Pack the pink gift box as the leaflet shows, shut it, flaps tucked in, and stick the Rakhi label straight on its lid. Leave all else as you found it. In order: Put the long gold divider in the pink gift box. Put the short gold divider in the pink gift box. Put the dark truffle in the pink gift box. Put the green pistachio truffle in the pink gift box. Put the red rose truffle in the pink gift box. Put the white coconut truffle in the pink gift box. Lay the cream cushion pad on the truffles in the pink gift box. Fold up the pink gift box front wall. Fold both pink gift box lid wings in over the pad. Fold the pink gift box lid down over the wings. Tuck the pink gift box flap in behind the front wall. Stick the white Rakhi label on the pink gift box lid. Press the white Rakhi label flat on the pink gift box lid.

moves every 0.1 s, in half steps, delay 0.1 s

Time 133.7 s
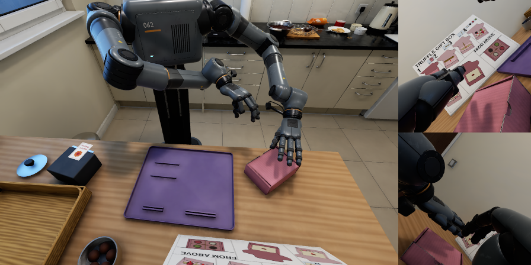C546 R542614379527587458548450428083t517497624i528597625m506597625r487540567e446559366 L574634350492590456529544585028t558397574i533358596m506347601r478356597e580587478

R500476500e503468504 L498476500e496468499
Re502482502 L500490500
hold
hold
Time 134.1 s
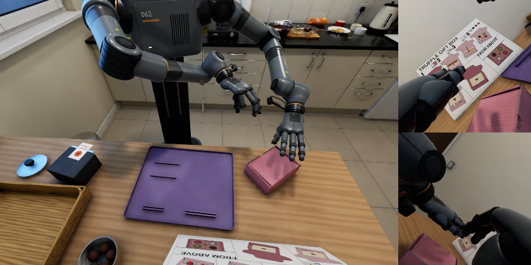C546 R542609379527587458548450428083t517497624i528597625m506597625r487540567e446553367 L574629350492590456529544585028t558397574i533358596m506347601r478356597e580580478

hold
hold
R483498490504500499500 L523504505501512496500
R462500477510500499500t500505501i500497501m500497500r500500499 L547508508505524489500
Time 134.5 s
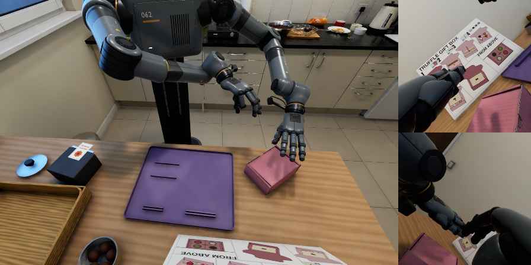C546 R542609379527587458548450428083t517497624i528597625m506597625r487540567e446553367 L574629349492590456529544585028t558397574i533358596m506347601r478356597e580581478

R443510453524500497500t500501500i500498500m500498500r500500501e417494467 L559506506504530487500
R430520435537500493500t500504500i500498500m500498500r500499500e382492464 L560508508505532489500
R419524422544502484500t501515501i500493501m500493500r500500498e353500472 L562506508504534487500
R410522422545504476500t500502500i500497500m500495500r500500499e337504488 L562508508506534485500
